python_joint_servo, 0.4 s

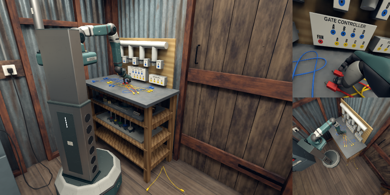R joints 15 74 100 -40 44, 619 -119 866, 38 33 -87, 66 -75 0, 13, tips 15 27 124, 16 67 126, 6 43 74. Torso joints 844. Base. Camera -915 -795 1325, 90 26 -35, 29 -96 1
arm.servo_j([0.270, 1.284, 1.749, -0.698, 0.762])
arm.gripper.move(0.013)
arm.move_thumb(0.015, 0.027, 0.124)
arm.move_index(0.016, 0.067, 0.126)
arm.move_middle(0.006, 0.043, 0.074)
torso.move(0.844)
base.move(0.000, 0.000, 0.000)

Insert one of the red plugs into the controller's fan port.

arm.servo_j([0.270, 1.286, 1.747, -0.698, 0.762])
arm.gripper.move(0.006)
arm.move_thumb(0.015, 0.032, 0.124)
arm.move_index(0.016, 0.061, 0.126)
